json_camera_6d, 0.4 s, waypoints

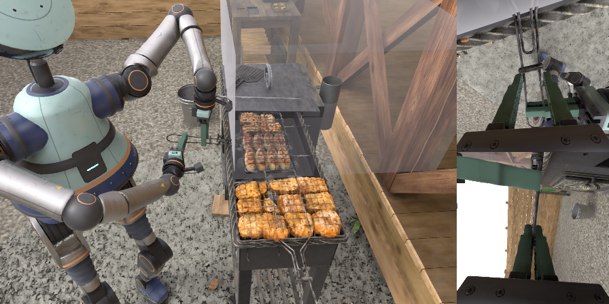R -154 -50 1204, 12 -65 75, 0 75 66, 4. L -81 -47 1183, -6 74 67, -12 66 -74, 34. Camera 1744, 0 -75 -66
{"right": {"position": [-0.154, -0.050, 1.204], "rotation": [0.993, 0.074, -0.089, 0.002, 0.754, 0.657], "gripper": 0.004}, "left": {"position": [-0.081, -0.047, 1.183], "rotation": [0.991, 0.120, -0.051, -0.118, 0.663, -0.739], "gripper": 0.034}}

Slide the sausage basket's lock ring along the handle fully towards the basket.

{"right": {"position": [-0.157, -0.050, 1.204], "rotation": [0.992, 0.081, -0.094, 0.001, 0.753, 0.658], "gripper": 0.000}, "left": {"position": [-0.052, -0.045, 1.179], "rotation": [0.992, 0.117, -0.052, -0.117, 0.661, -0.741], "gripper": 0.034}}
